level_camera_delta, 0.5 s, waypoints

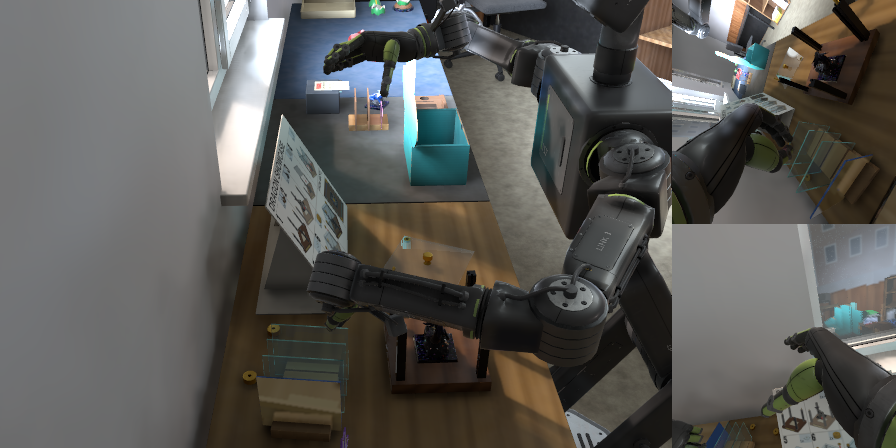R 28 477 1236, -50 48 -72, -86 -35 37, 96, tips 15 -12 123, 21 106 124, 4 106 125, -13 107 122, -28 104 102. L -21 755 871, -35 91 20, -47 1 -88, 2, tips 16 -40 122, 23 -57 124, 6 -57 123, -10 -40 64, -21 -39 58. Camera 1754, -1 54 84, 100 2 0

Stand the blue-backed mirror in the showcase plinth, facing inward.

R500500500500500500500 L444528469514464508514t499509503i501495502m500495502r500500502l500500501
